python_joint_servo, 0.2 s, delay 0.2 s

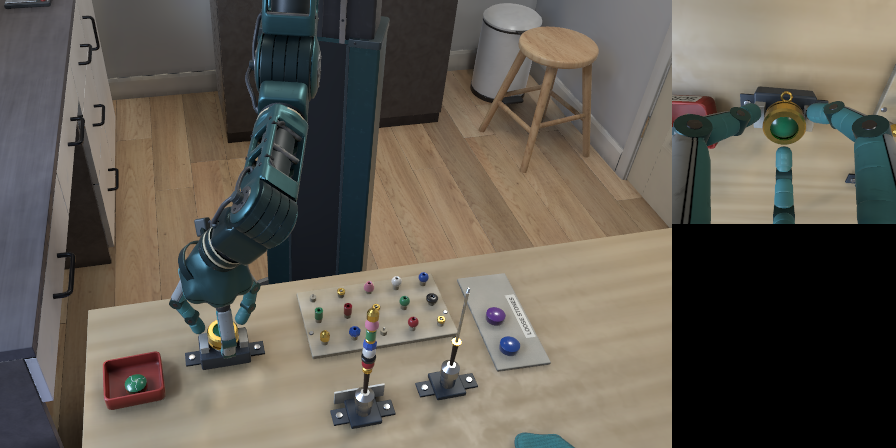R joints -8 20 66 -39 -92 -81, 482 -16 59, 0 0 -100, 1 100 0, 52, tips 0 -35 153, 30 17 153, -30 17 152. Torso joints 820. Base. Camera 1094 245 835, -74 -13 -66, -19 98 3
arm.servo_j([-0.133, 0.345, 1.148, -0.687, -1.604, -1.410])
arm.gripper.move(0.052)
arm.move_thumb(0.000, -0.035, 0.153)
arm.move_index(0.030, 0.017, 0.153)
arm.move_middle(-0.030, 0.017, 0.152)
torso.move(0.820)
base.move(0.000, 0.000, 0.000)

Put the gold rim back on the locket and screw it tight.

arm.servo_j([-0.081, 0.156, 1.425, -0.531, -1.116, -2.218])
arm.gripper.move(0.047)
arm.move_thumb(0.000, -0.032, 0.152)
arm.move_index(0.026, 0.015, 0.152)
arm.move_middle(-0.027, 0.016, 0.152)
